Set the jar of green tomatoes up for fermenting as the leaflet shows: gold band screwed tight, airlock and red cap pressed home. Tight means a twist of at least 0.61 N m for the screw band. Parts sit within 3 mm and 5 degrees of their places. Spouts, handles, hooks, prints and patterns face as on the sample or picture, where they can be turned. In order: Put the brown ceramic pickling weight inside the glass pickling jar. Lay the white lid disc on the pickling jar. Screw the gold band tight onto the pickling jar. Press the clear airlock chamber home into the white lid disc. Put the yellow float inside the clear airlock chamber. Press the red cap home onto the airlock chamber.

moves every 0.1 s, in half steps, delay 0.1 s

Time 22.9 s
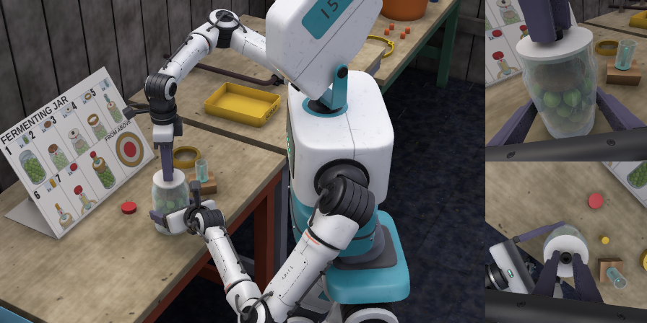C535 R448787638500600500497500600032e484714704 L446816640455545577587500550097e507795520

hold
hold
R500486500500500500540
R500470504500500500540e508482502
R501460520500498500540e517480513
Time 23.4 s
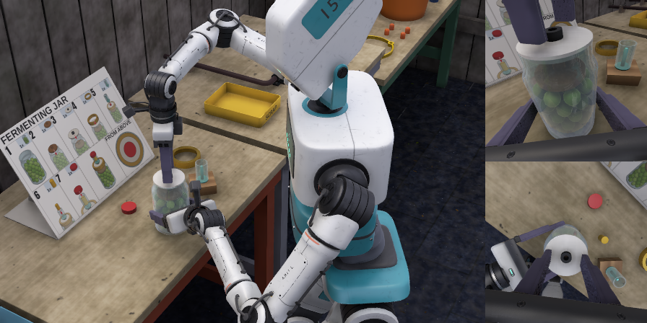C535 R448784638500600500497500600072e484712704 L446816641455545577587500550097e507795520

R502460542500496500540e526488529
R504478566500490500500e535502546
R505500586500482500500e543514558
R505518594500474498500
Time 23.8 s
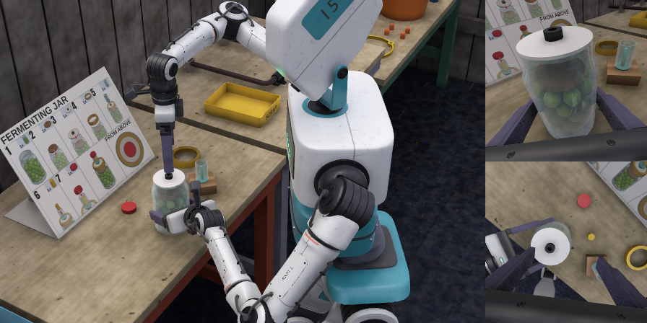C535 R448779652499600500489500599112e492713714 L446816640455545577587500550097e507795520

R507528594502470498500
R507536592502470500500
R505540588500470500500
R505546588500470500500
